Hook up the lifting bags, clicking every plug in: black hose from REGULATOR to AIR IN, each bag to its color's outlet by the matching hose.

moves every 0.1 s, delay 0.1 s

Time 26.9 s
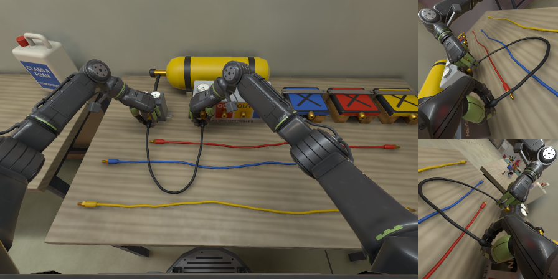C553 R492630369500600505400500501011t515532625i523559625m507558625r490543556l478542551e558589308 L443631368500600505400500500011t514468625i523441625m506442625r490457555l478458551e401582298 E500553

hold
L501498499
Ri499493498m498488494
hold
hold
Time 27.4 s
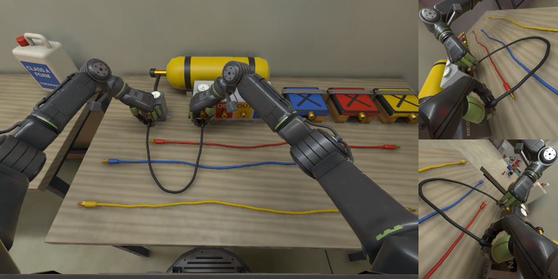C553 R492630369500600505400500501011t515532625i524559625m507558625r490543556l478542551e558589308 L443631368500600505400500500011t514468625i523441625m506442625r490457555l478458551e402582298 E500553

R501498501502500500500t502528489i498489496m499485492 L499497502502500500500t503473489i498512495m500514493
R502497504505500500500t502529488m499484492 L497496505504500500500t503471488i498513495
R502497505506500500500i498488496 L497496506504500500500
R502497507506500500500t501529488 L499497507504500500500
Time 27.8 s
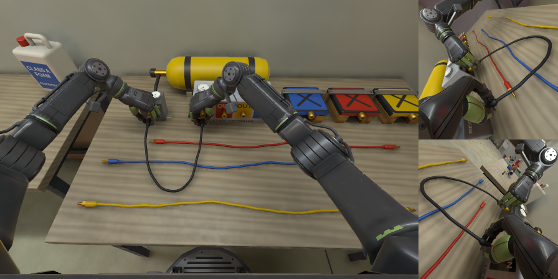C553 R492630370500600508400500500011t516533625i524560625m506558625r490543556l478542551e559590308 L442631370500600508400500501011t514467625i524441625m507441625r490457555l478458551e401582298 E500553

R502497509505500500500 L500497508504500500500
R502498508 L500497508
R502497505
Lm498516491
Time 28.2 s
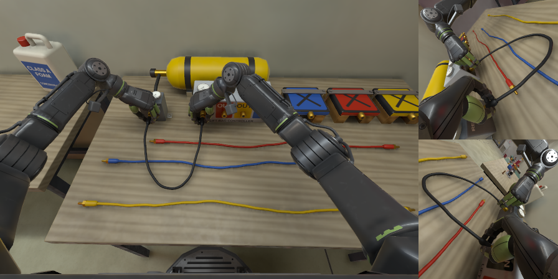C553 R492630372500599513400500500011t517533625i524560626m506558625r490543556l478542551e558590309 L442631372500599511400500501011t515467624i524441625m508441626r490457555l478458551e402582299 E500553

hold
hold
R501498503t499522492i498490497m500487494 L501498502t501478492i498509497m496512494
R501499501502501500500t499508498i499497499m500496498 L501498500t500492498i499503499m498504498
